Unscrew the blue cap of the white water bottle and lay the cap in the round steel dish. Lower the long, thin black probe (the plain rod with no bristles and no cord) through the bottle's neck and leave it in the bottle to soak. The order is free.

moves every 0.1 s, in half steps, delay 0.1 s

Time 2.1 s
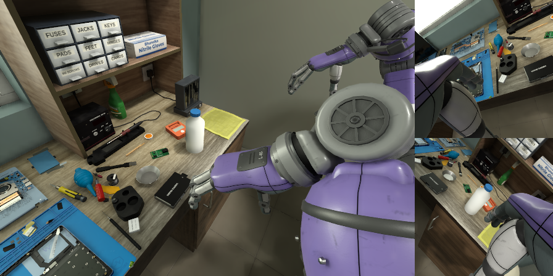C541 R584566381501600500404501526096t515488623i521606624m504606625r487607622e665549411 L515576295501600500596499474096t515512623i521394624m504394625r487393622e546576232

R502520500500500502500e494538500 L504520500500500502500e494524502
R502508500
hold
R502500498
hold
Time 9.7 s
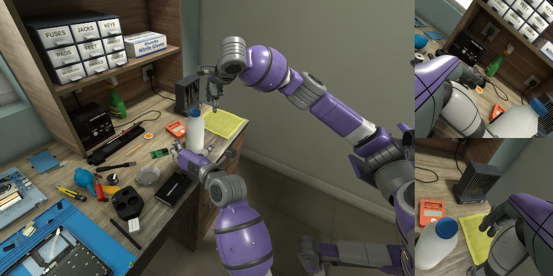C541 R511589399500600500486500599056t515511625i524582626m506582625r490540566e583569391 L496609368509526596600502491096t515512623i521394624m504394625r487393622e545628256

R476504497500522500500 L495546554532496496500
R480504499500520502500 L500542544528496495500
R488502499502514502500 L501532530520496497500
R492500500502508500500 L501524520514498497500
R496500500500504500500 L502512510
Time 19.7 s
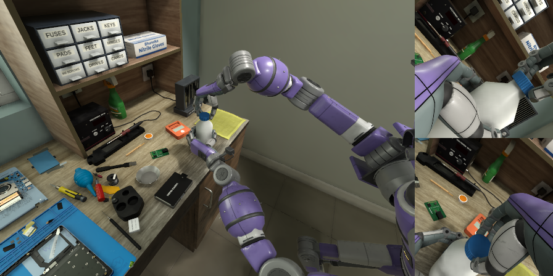C541 R505600399500600501412500548031t514523625i524570626m506568626r490543556e594578406 L505619397518499598598499482059t516489624i521415625m503414625r488415622e550630278

R498500500500448500500t503519495i499490498m500492497 L496500502498518502500t498481498r500503500
R500500500498464500500t503521494i499489497m500491496 L496500502498512502500t498481498i500511500m500503500
R500500498500482500500t503522494
R500500498500494500500t502518495i499490497m500493497 L498500500500502500500
Rt503520495i498489497m500492497 Lt498481498i500510499
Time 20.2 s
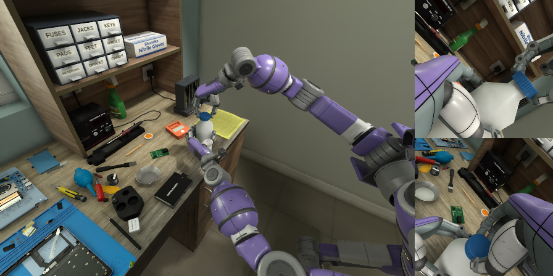C541 R505600399500600501401500515031t515523624i524570625m506567625r490543556e596581409 L505619397529500596596500471060t515490624i521415625m504414625r488415622e546621277

Rt503521494m500491497
Rt502514497i499493498m500495498
Rt500505499i500498499m500498499 L500502500
Rt500499500i501500500m500501500
Rt500499500i500501500m500501500
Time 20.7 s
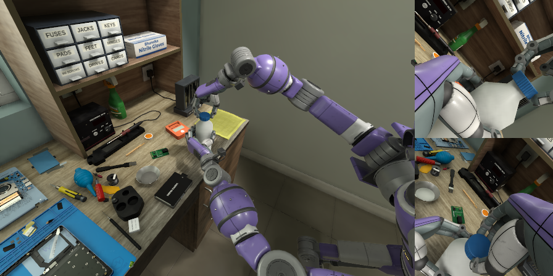C541 R505600398500600501401500515032t515522624i524571625m506568625r490543556e596581409 L505618397529500596596500471060t515490624i521415625m504414625r488415622e546620277

R500500500500502500500t500499500i500502500m500502500
R500500500500512500500t500498500i500503500m500503500 L500502500500498500500
R500500500500526500500t500495500i500505500m500507500r500499502 L500502498500496500500
R498500500500546500500t500490499i500508500m500511500r500499505 L500502498500492500500
R498500500500564500500t500493500r500497506 L500502498500490500500
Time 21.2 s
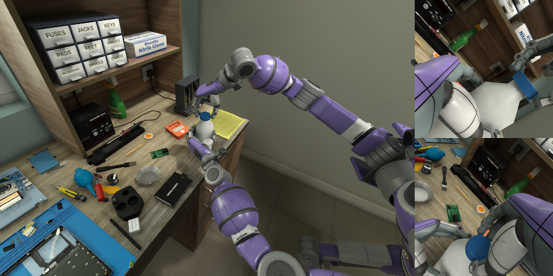C541 R505600399500600500404500527042t515518624i524576625m506574625r490542557e596581409 L505619398527499596596500473060t515490624i521415625m504414625r488414622e546622278

R500502500500584500500r500498506 L502502498500486500500t500482498r500503500
R500500500500596500500t500500501r500499505 L500500496498484500500
R498500500500602500500t500501500r500500504 L502500496498484500500
R498500500502600500500 L500500498500484500500
R500500500502592500500 L502502498502484500500
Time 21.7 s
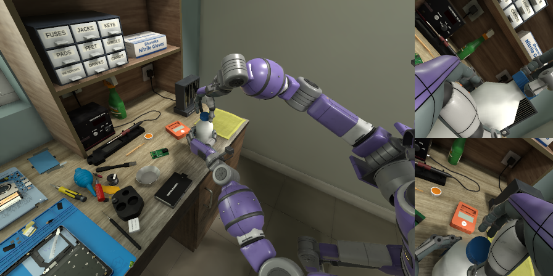C541 R505600399500600500451500587054t515513625i524581625m506581625r490540565e588576400 L505619397516500599599500484060t515490624i521415625m504414625r488414622e550629278

R502500498502580500500 L502500498500486500500
R500500498500558500500 L502500498500490500500
R500500500500538500500
R500500500500518500500
R500500500 L500500498500498500500
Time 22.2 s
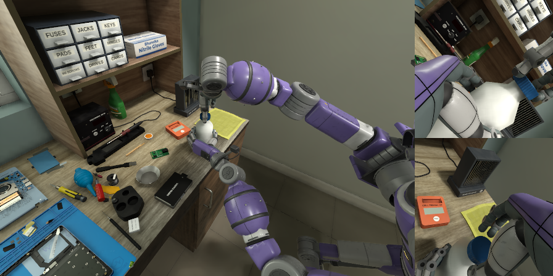C541 R505600399499600500504500600053t515513624i524581625m506581625r490540566e576573383 L505619397507500600600500493060t515490624i521415625m504414625r488414622e554635281

hold
L500500500
Rt500503500i500497500m500498500
R502500500t500505500i500495500m500496500
Rm500496500
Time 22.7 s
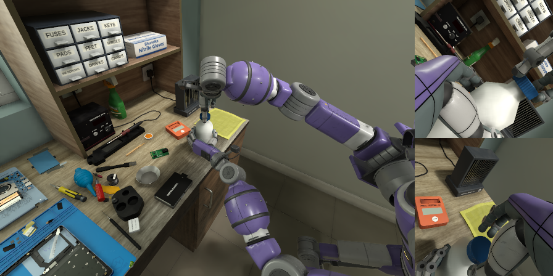C541 R505600399499600500504500600051t515514624i524579625m506580625r490540566e576573382 L505619397506500600600500494060t515490624i521415625m504414625r488414622e554636281

R502500500t500504500i500495500m500496500 Lt501482499
Rt500504500i500495500m500496500
Rt500504500m500496500
Rt500504500i500496500m500496500
Rt500499500i500496500m500496500
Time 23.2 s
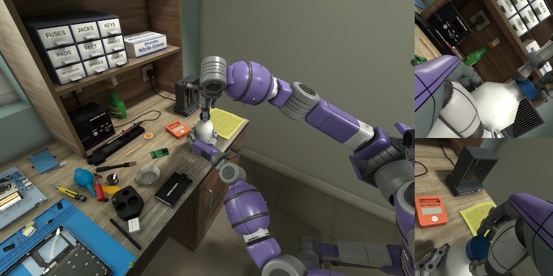C541 R505600399500600500504500600038t515520624i524572625m506574625r490540566e576573382 L505619397506500600600500494060t515490625i521415625m504414625r488414622e554636281

R500500500500498500500i500496500m500496500
R500500500500486500500i499501500m500496500 L500498498500502500500
R500500498500472498500m500496500 L500500500500504500500
R500500500500450498500m500496500 L500500502500508500500
R500498500500430500500t500504500i500498500m500499500 L500500500500512500500
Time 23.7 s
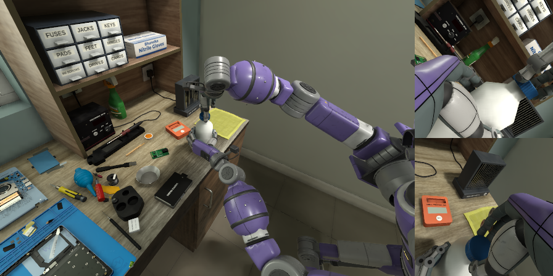C541 R505600399500600500490500600037t515519624i523572625m506569625r490540566e578574386 L505619397508500600600500492060t515489625i521414625m504414625r488414622e554635281

R500500500500416500500t501511498i500494499m500497498r500500498 L500500502500514500500
R500500498500410500500t501514497i500492499m500496498r500500497 L498500502500516500500
R498500498498410500500t501514497i499492498m500493498 L498500500500516500500
R498500498498412500500t501515497i499491498m500492498r500500497 L496500500500516500500
R500500500498414500500t501516496i498490497m500491497r500500497 L496500500500514500500
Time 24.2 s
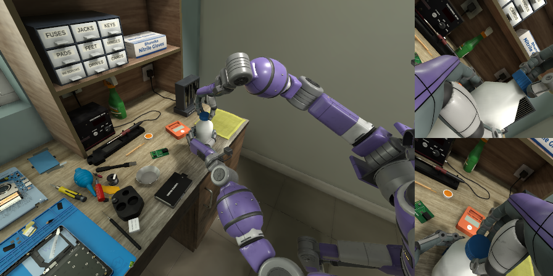C541 R505600398500600501425500566032t515522624i524570625m506568625r490540563e590577403 L505619397520500598598500480060t516489625i521414625m504414625r488415622e549628278

R500500500500418500500t502517496i499490498 L496500500500512500500
R500500500500438500500r500501497 L496502500500508500500
R500500500500456500500 L496500498498506500500
R500500500500478500500
Rt501511498i499493498m500494498r500501498
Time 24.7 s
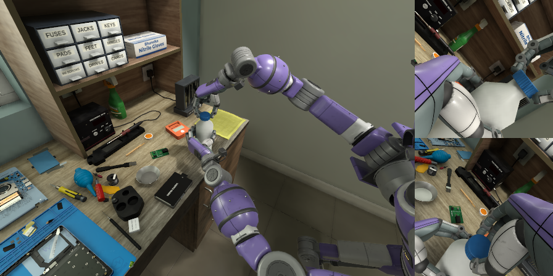C541 R505599398500600501401500516031t515523624i524570625m506567625r490541559e596581409 L505618397529500596596500471061t516490625i521415625m504414625r488415622e546621277

Rr500501498
Rr500501498 L500502500
Rt500509499i499494499m500496499
Rt500503500i500498500m500499500r500500501
Rt500499500i500501500m500501500
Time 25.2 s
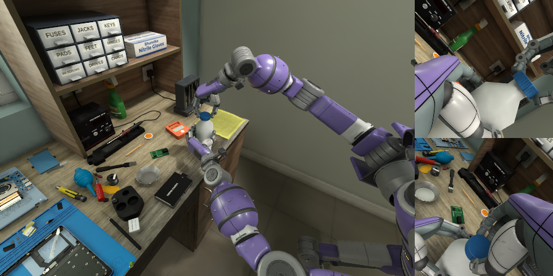C541 R505599398500600501401500515032t515522624i524570625m506568625r490542556e596581409 L505619397529500596596500471061t515490625i521415625m504414625r488414622e546621277

Ri500501500m500501500
R500500500500502500500t500498500i500502500m500502500
R500500500500512500500t500498500i500502500m500502500
R500500500500524500500t500495500i500506500m500507500r500499501 L500500500500496500500
R500500500500546500500t500493500i500508500m500511500r500498504 L502500500500492500500
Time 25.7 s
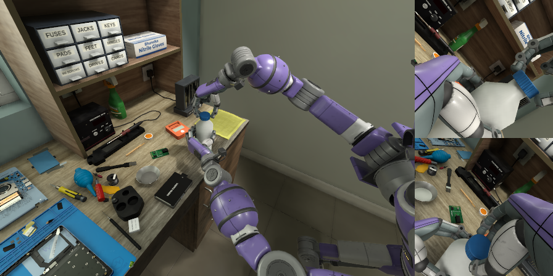C541 R505599398500600501402500520038t515519624i524573625m506571625r490542558e596581409 L505619397529500596596500471061t516490625i521415625m504414625r488414622e546621277

R498500498500566500500i499506500m500509500r500499506 L502500498500490500500
R498500498500584500500r500499506 L502500498500488500500
R500500500500596500500r500500504 L502500498500484500500
R500500502500600500500 L502500498500484500500
R500500500500602500500r500500501 L502500498500484500500
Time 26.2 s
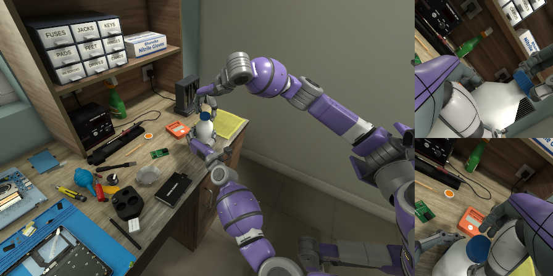C541 R505600398500600500436500577053t515513624i523580625m506581625r490540565e590577403 L505619397518500598598500482060t516490625i521415625m504414625r488414622e549628278

R500500498502594500500r500500501 L502500498500486500500
R500500498502580500500 L502500498500488500500e516524509
R500500500502558500500 L502500500502490500500
R500500500500536500500
R500500500500518500500 L500500500500496500500
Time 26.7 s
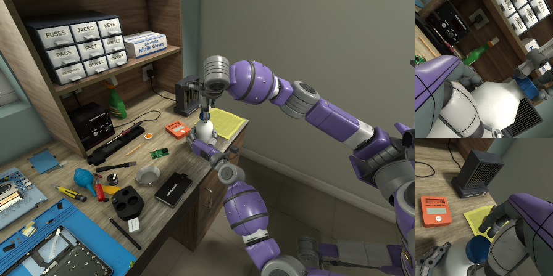C541 R505599398500600501499499600053t515513624i523580625m506581625r490540566e578573385 L505619397507500600600500493060t516490625i521415625m504414625r488414622e554636281

L500500498
hold
hold
R500498500t500503500i500497500m500497500
Rt500505500i500495500m500495500
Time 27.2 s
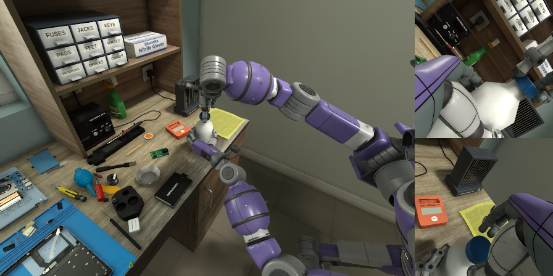C541 R505599398500600500504500600053t515513624i523580625m506581625r490540566e576573381 L505619397506500600600500494060t516490625i521415625m504414625r488414622e555637281

Rt500505500i500495500
Rt500504500i500495500m500495500
Rt500504500i500495500m500495500
Rt500504500i500495500m500495500
Rt500504500i500495500m500495500
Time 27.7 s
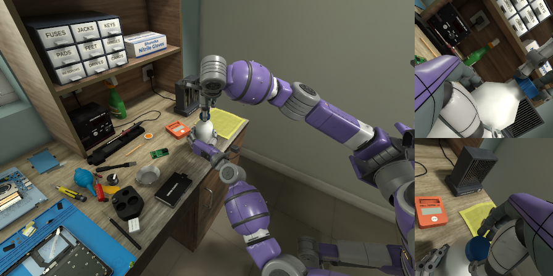C541 R505599398500600500504500600039t515519624i523572626m506573625r490540566e576573381 L505619397506500600600500494060t516490625i521415625m504414625r488414622e555637281

R500498500500496500500t500499500i500495500m500495500
R500498500500484500500i500499500m500495500 L500500498500502500500
R500500500500466500500m500495500 L500500500500504500500
R500500500500440500500t500506499i500497499m500499499 L500500502500508500500
R500500500500418500500t500514497i499493498m500497498r500500498 L498500500500512500500
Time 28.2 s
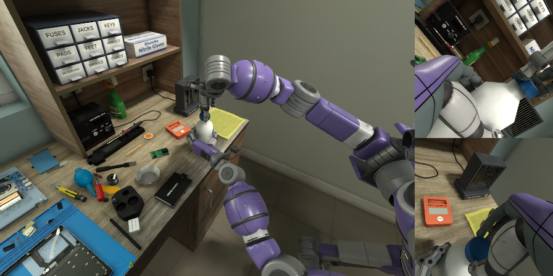C541 R505599398500600501487499599035t515518625i524569626m506567626r490540566e578573386 L505619397508500600600500492060t516490625i521415625m504414625r488414622e554636281

R500500500500408500500t501519496i499490498m500494497r500500497 L498500500500514500500
R500498500498406500500t501520496i499490498m500491497 L496502500500516500500
R500496500498410500500i499489497r500500497 L498500500500516500500t499482498i499511500r501503499
R498494500500418500500r500500497 L496500498500516500500
R500494500500422500500 L496500498500514500500
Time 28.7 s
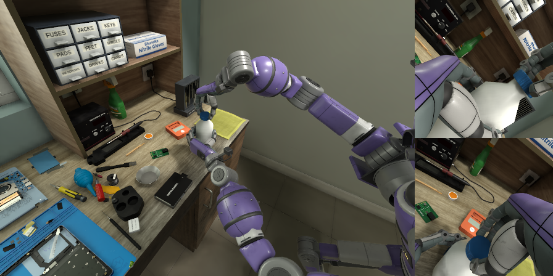C541 R505599398500600500420500560032t515522624i524568625m506568625r490540562e591577404 L505619397521500598598500479061t516490625i521415625m504414625r488415622e549629278

R500494500500428500500r500501497 L496500498498512500500
R500492500500446500500 L498500500498508500500
R500492500500464502500 L498500500500506500500
R500498500500482500500t503519496r500501497
Rt502513497i499493498m500494498
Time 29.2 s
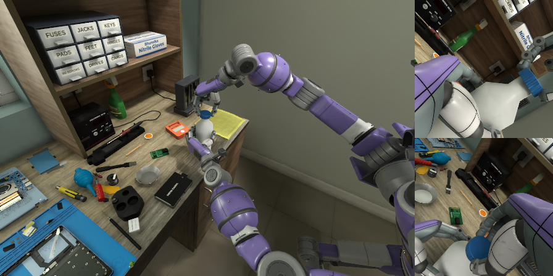C541 R505598398499600501401499516031t514521624i524568625m506568625r490541558e596580408 L505619397529500596596500471060t515490625i521415625m504414625r488414621e546621278

Rr500501498
R500502500500500500500r500501499
R500500500m500495498 L500502498t501486499i500508500m500503500r500503500
R500496500t502512498i499494499 Lt500495500i500503500m500501500r500501500
R500490498t502510499m500496499 Lt500501500i500499500m500499500r500499500
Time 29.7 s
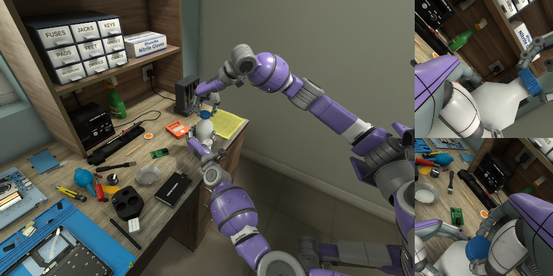C541 R505598398500600501401500515032t515521624i524568625m506568625r490543556e596580408 L505619397529500596596500471061t515490625i521414625m504413626r488414621e546621278

R500484498 Lt499501500i500499500m500499500r500499500
R500476500t501509499i499494499 Lt499501500i500498500m500498500r500498500
R500472500m500497499 Lt499501500i500498500m500498500r500497500
R502472500t500509498i499495499 Lt499505500i500495500m500494500r500494500
R500478500 Lt500512499i500490500m500490500r500490500
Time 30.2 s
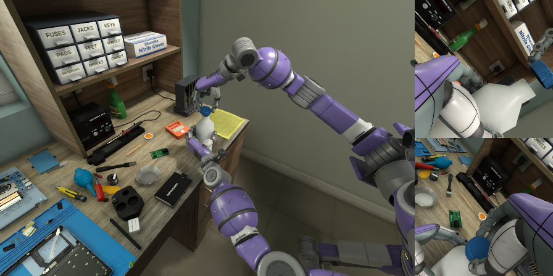C541 R505592398500600501401500515033t516520625i524568626m506568625r490543556e595578407 L505619397529500596596500471068t515494625i521411625m504410626r488411621e546621277

R500486500 Lt500518498i500486500m500486500r500490500
R500494500 L498498492t500513498r499489500
Rt501508499 L495498480t500506499
L488500459
L481500443r500499500
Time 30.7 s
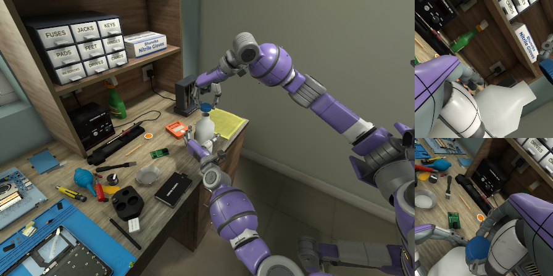C541 R505590398500600501401500515033t515520624i524568626m506568625r490543556e594576406 L504619394529500596596500471096t515511623i521396625m504396626r487396622e546621275

L477500431
L478500427
L481502437
L488500457
L493500478
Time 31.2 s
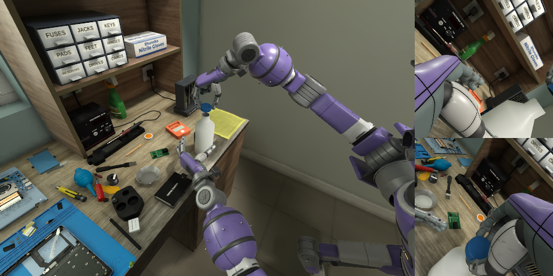C541 R505590398500600501401500515033t515520624i524568626m506568625r490543556e594576406 L499619378529500596596500471096t515511623i521396625m504396626r487395622e543620260

hold
hold
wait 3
Li499500500m500507500r500501500
Li497499500m500530494r500519500
Lt500501500i495499499m501553473r501551486
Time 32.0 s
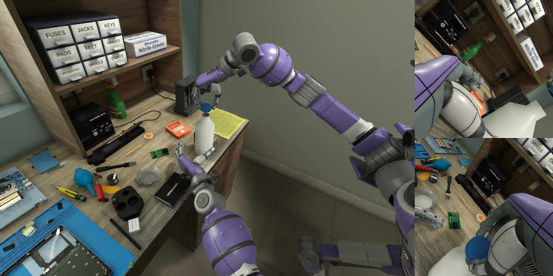C541 R505590398500600501401500515033t515520624i524568626m506568625r490543556e594576406 L499619376529500596596500471096t515511623i521396625m504400626r487396622e542620258

L500500500i495499499m502548456r502561456
Lm504527462r502540448
Lr501513465
Lm500502490r501501488
Lm500501494r501500495
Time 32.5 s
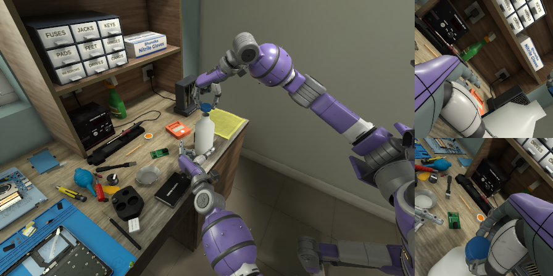C541 R505590398500600501401500515033t515520624i524568626m506568625r490543556e594576406 L499619376529500596596500471071t515512623i515395624m506456580r489460571e542620258

hold
hold
R490500494500502502500 L496500494496498498500t500491501i500512502
R477500485500502504500 L493498484490494498500t500485501i500517498
R459500470500504506500 L487496471484490495500t500486499i500516495
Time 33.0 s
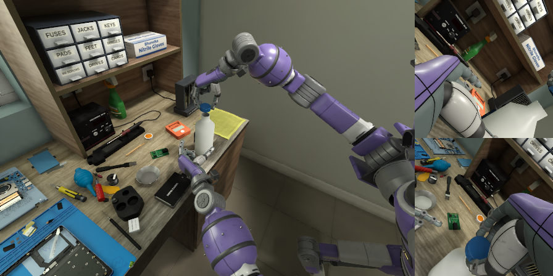C541 R504590397499600501401499516033t515520624i524568626m506568625r490543556e594576406 L498619375528501596596499472062t515507624i515402625m506457575r490460567e542619257

R444502457500504506500 L482496459480488493500t500489494i500512488
R432512449500506508500 L478496451474484491500t501489487i501512486e488424455
R425524446500506510500 L475496445470480491500t501489484i501511489e490408457
R423542446499508512500 L473494441466478490500t501491488i501510494
R428554448501508512500t501510499i499494499 L473496439466480490500t501489494i501508499
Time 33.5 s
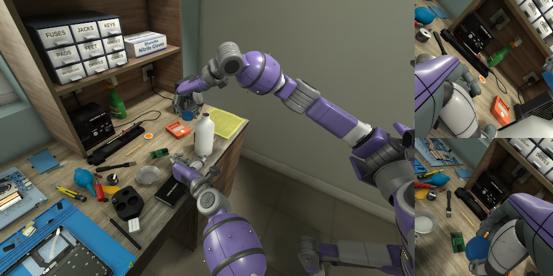C541 R488593386492600500402493520033t515520624i524568626m506568625r490543556e584576395 L493619364515520597598488488029t516485610i516425608m506457575r490460567e540604247

R432562449501508512500t501511498i499493498m500496499 L473494441468480490500t501490498
R434566449499508512500t501512498 L471496441468480490500t501489499i500505500
R432570449499508512500 L473496441466478490500t500499500i500501499r500500499
R436570453501508512500 L473496443466478490500t500503500i501503499m500500498r500499498
R442574455501506512500 L475498445467480488500t500503500i500502500m500499500r500499500
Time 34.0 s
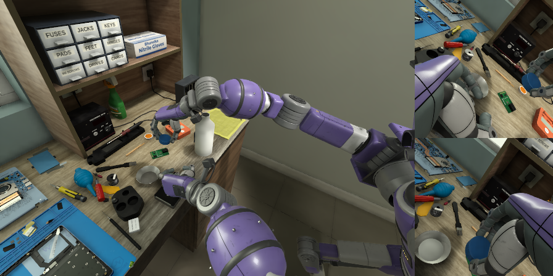C541 R470610372483599501405483527032t515520624i524568625m506568625r490543556e574583383 L485619348500546589597479511014t517474606i517433607m506457574r490460566e542581242

R448576457499506512500 L473500445467480488500t500497500e508474498
R456574466500506510500 L473504445467480488500m500500501r500500501e502494500
R461564474500506510500 L473510447468480490500t500496500i500501500e502492508
R469552484500506506500 L472516449468480490500t500500499i500502499
R474532491500504506500t501508499i499495499m500497499 L472514449468478490500t501498499i501505499m500500498r500500498
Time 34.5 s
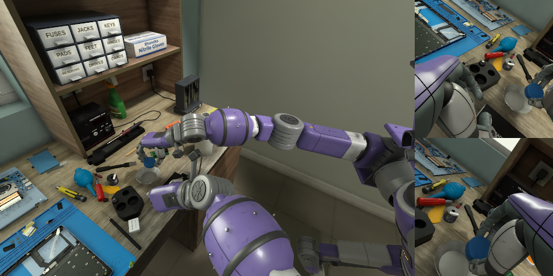C541 R458628363475597502408476532032t515520624i524568625m506568625r490543556e567593368 L478621333491569572591476535012t517472606i517435608m506457574r490459566e544574243

R486516493t501509498 L473516447468478490500t500501500i500501500m500499500r500501500e497500522
Rt501508499 L473518447466478490500t500498500i500502500m500500499r500500499e495508526
R500500502502500500500 L472520449468478490500t500499501i500498501m500500501r500500501e494506534
R500502502 L472520449468478490500e496502540
Rr500500501 L470516449468480490500i500498500e498500544
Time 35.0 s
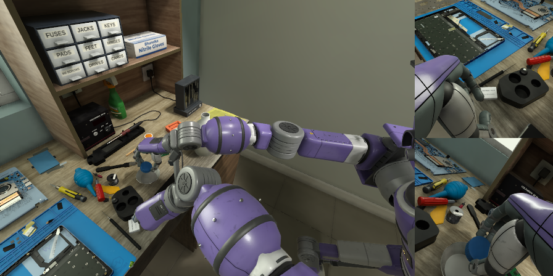C541 R455631362473596503409474533033t516520625i524568625m506568625r490543556e565595360 L470626318486587547579481558009t517471606i518437608m506456574r490460566e543573249

L472518451468480490500
L474528455466478490500
L476534461468478490500
L481536471472482491500
L487534479476484493500e499548558
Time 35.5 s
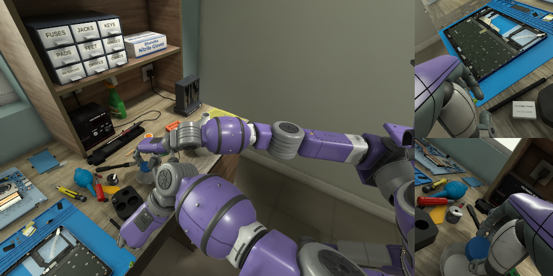C541 R455631362473596503409474533033t516520625i524568625m506568625r490543556e565595360 L464633305489598519566493575010t517471607i518435608m506456574r490460566e542577262

L491530488480488495500
L494524492486492497500
hold
L500504498
hold
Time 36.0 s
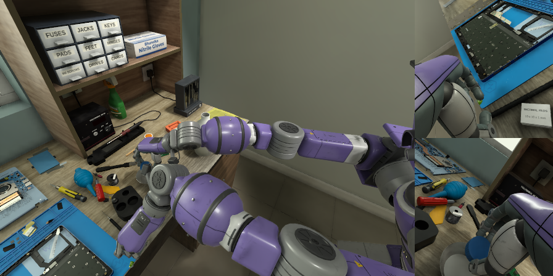C541 R455631362473596503409474533033t516520625i524568625m506568625r490543556e565595360 L462639302492599506560500580010t517471607i518435608m506456574r490460566e542585273

hold
R500510500
R502518498
R502528498
R502534498
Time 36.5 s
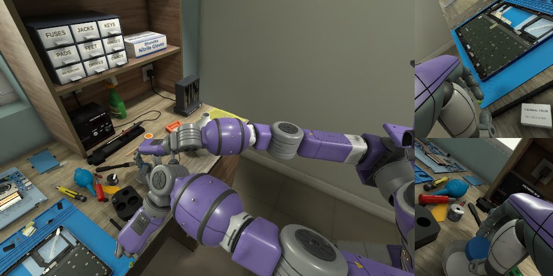C541 R455633362473596503409474533033t516520625i524568625m506568625r490543556e565596361 L462639301492599506560500580010t517471607i518435608m506456574r490460566e542585273

R502534496
R502530498
R500522500
R500512500
R500506500
